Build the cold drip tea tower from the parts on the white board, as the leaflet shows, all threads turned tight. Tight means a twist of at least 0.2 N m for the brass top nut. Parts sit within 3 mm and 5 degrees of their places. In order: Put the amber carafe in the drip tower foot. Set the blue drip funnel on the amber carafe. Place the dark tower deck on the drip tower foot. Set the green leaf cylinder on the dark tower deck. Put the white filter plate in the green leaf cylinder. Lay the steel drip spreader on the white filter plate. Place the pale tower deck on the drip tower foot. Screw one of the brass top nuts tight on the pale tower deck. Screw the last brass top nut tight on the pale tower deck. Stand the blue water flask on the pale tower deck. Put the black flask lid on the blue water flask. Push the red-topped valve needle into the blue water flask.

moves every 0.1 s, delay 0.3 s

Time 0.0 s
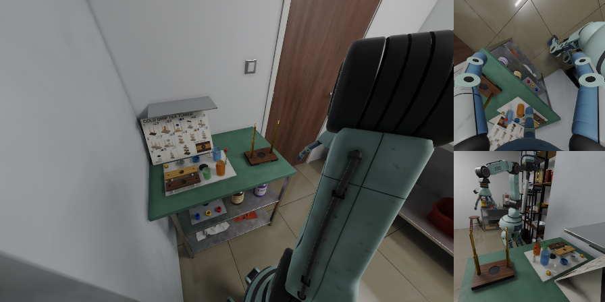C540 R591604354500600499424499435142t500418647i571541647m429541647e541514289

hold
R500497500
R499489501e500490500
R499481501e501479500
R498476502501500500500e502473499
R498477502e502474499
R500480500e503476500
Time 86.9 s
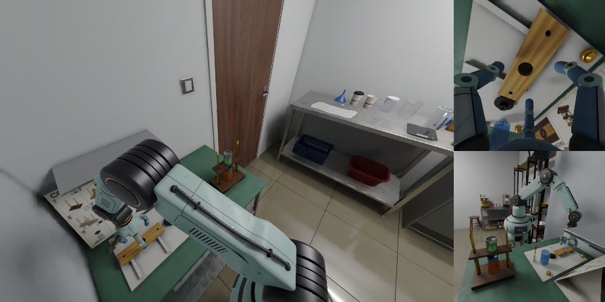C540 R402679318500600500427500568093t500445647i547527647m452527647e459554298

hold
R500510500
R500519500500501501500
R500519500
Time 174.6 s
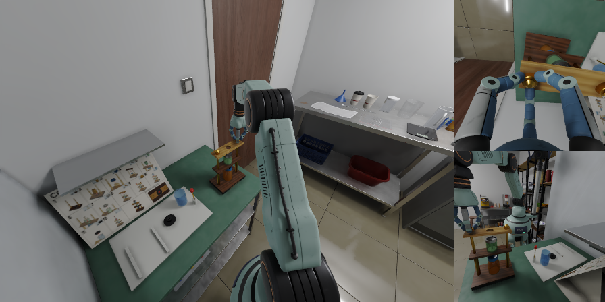C540 R516623421501600500401500483021t500483646i516509646m484510646e523542337

R500500501500553500500
R500500501500552500500
R500500501500551501500i480492489
R501500501500552501500
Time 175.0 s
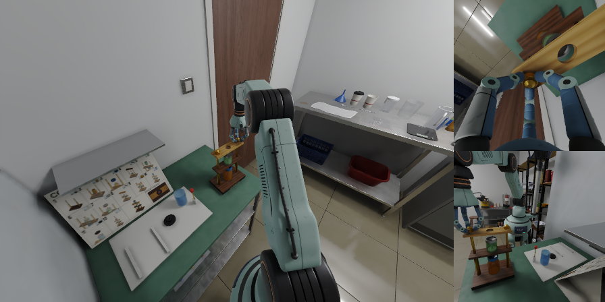C540 R516623421500600500419500559021t500483646i517509646m484510646e523541336

R501500501499553500500
R501500501499553500500
R501500501500553500500
R501500501500553500500
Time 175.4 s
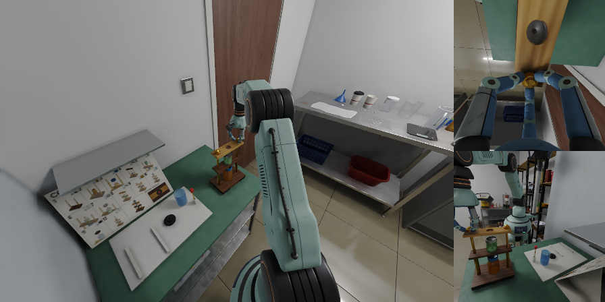C540 R516623421500600500484500599021t500483646i517509646m484510646e523542337

R501500501500552500500
R501500501500552500500i480493489m516487490
R501500500500552500500
R502500500500553500500
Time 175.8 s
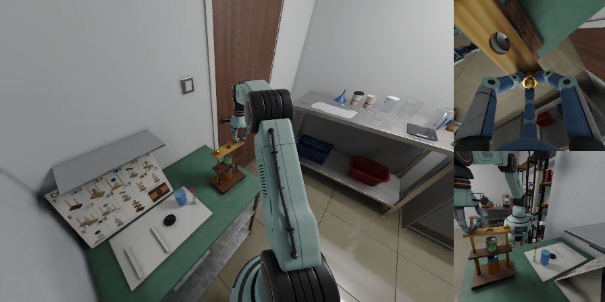C540 R515623421500600499559500581021t500482647i516509646m484510646e523542337

R502500500500552500500
R502500500500553500500
R502500500500553500500
R501500500500552500500
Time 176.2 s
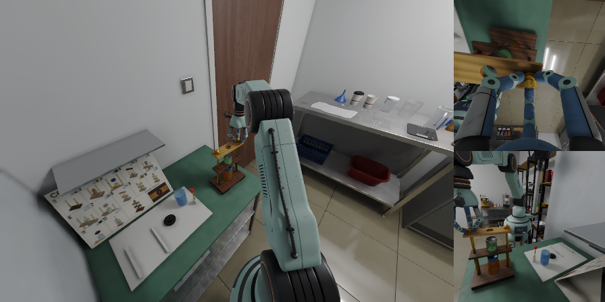C540 R515623421500600499599500515021t500482647i516509646m484509646e523542337

R501500500500552500500
R501500500500553500500
R501500499500553500500t500516492i482492490
R501500499500548500500
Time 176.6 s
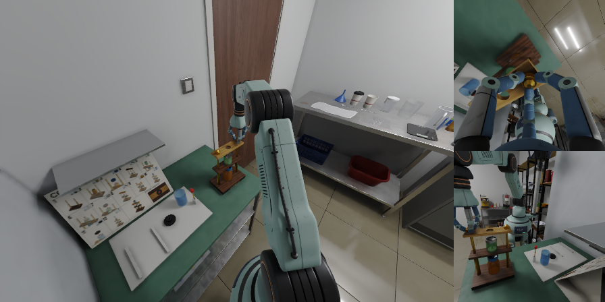C540 R515623421500600500581500441021t500482647i515509645m483509646e523542337

R501500500500531500500
R501500500500511500500
hold
hold
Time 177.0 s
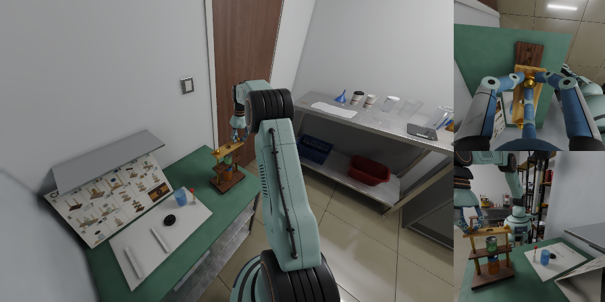C540 R516623421500600500528500404021t500482647i515510645m483509646e523542336

R500500500500497500500t500508497i491495496m509494496
R500500500500492500500t500499500i500499500m501500500
R500500499500475500500t500498500i502501500m498501500
R500500499500457499500t500496500i503502500m497502500
